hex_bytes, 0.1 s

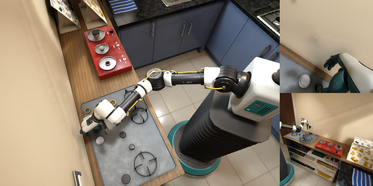R -261 917 266, 0 100 0, -93 0 -36, 56, tips 15 12 125, 24 82 125, 7 82 125, -10 40 66, -21 39 60. Base. Camera 1975, 0 87 49, 100 0 0

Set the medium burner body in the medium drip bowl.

8008008008008008006B7800800800800800800800800800800800800800800800802805803
